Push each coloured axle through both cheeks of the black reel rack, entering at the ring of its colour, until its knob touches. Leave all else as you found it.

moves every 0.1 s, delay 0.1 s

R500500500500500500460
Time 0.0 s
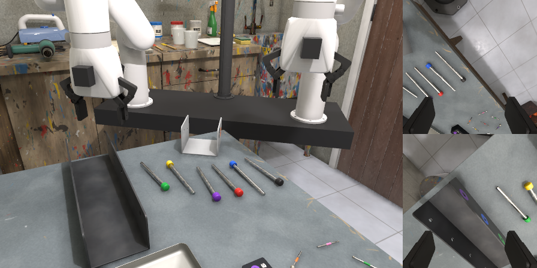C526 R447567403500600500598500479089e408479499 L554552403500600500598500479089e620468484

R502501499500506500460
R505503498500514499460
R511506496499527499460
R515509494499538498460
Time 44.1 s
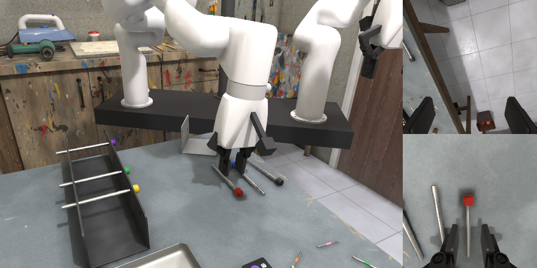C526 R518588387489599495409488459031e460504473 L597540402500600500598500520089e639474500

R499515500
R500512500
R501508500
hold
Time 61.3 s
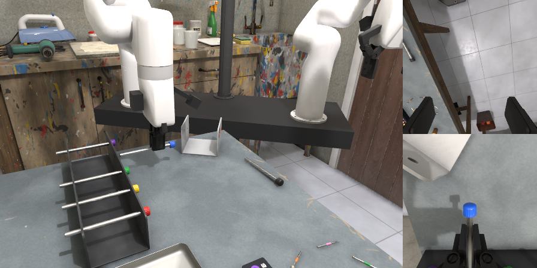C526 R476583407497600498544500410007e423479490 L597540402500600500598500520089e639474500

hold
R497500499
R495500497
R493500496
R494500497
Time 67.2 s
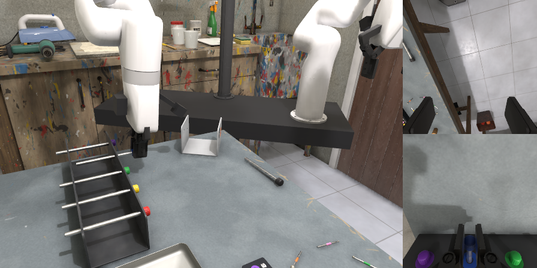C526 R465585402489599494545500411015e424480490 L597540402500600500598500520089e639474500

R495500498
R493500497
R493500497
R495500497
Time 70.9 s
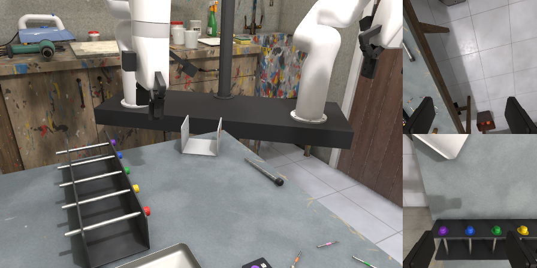C526 R472562406492600496544499410089e427473499 L597540402500600500598500520089e639474500

hold
R500500500
hold
hold
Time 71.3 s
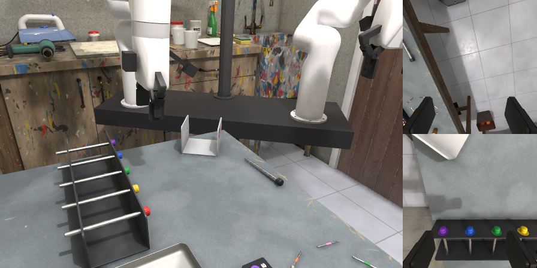C526 R472562406492600496544500410089e427473498 L597540402500600500598500520089e639474500

hold
hold
hold
hold
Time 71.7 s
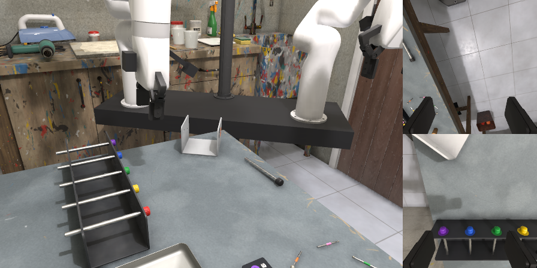C526 R472562406492600496544500410089e427473498 L597540402500600500598500520089e639474500

done
